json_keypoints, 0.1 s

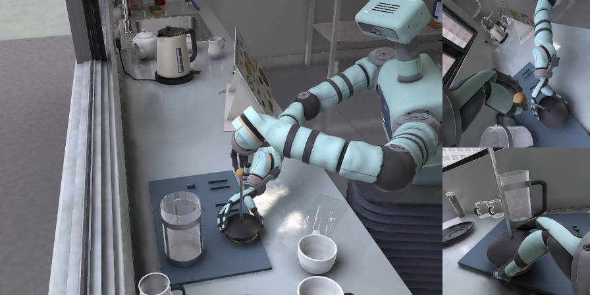R 537 345 40, -19 81 -55, 96 27 8, 81, tips 14 -13 101, 18 88 104, 4 90 105. L 535 343 214, 0 0 -100, -43 90 0, 24, tips 12 -20 104, 20 -56 105, 5 -58 105. Base. Camera 461 1330 889, 11 -85 -52, -99 -11 -2
{"right": {"points": [559.2, 248.0, 106.5, 488.6, 331.7, 36.1, 585.0, 359.3, 44.1], "thumb": [13.9, -13.1, 101.0], "index": [18.4, 88.4, 104.2], "middle": [3.9, 90.3, 104.8]}, "left": {"points": [535.7, 342.9, 334.3, 526.0, 362.9, 214.4, 544.7, 323.3, 214.3], "thumb": [11.6, -20.4, 104.5], "index": [20.0, -55.9, 104.9], "middle": [5.0, -57.7, 105.2]}, "base": [0.0, 0.0, 0.000]}

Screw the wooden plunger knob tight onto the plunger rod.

{"right": {"points": [558.9, 248.4, 105.5, 490.8, 332.7, 35.3, 581.9, 358.8, 42.6], "thumb": [12.0, -9.5, 101.9], "index": [15.9, 84.0, 105.4], "middle": [4.8, 84.5, 105.5]}, "left": {"points": [536.0, 343.6, 334.4, 517.0, 358.9, 214.5, 554.0, 328.0, 214.3], "thumb": [12.6, -18.4, 104.5], "index": [20.0, -59.9, 104.9], "middle": [5.0, -60.1, 105.3]}}
